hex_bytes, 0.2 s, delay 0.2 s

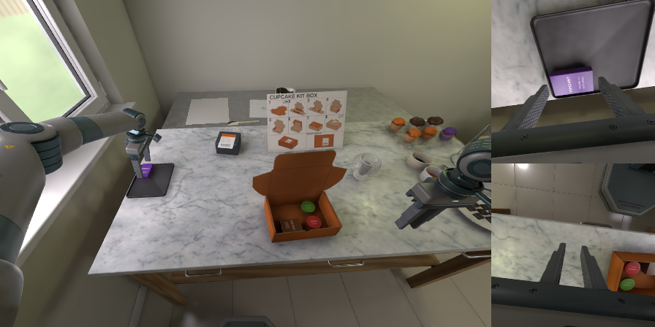R 477 513 264, 0 100 -1, -100 0 -4, 30. L -480 630 611, -21 98 -2, 6 -1 -100, 98. Base. Camera 1575, 0 70 71, 100 0 0

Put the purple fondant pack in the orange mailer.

800800800800800800C4180380282A80C8017F63B7800800800
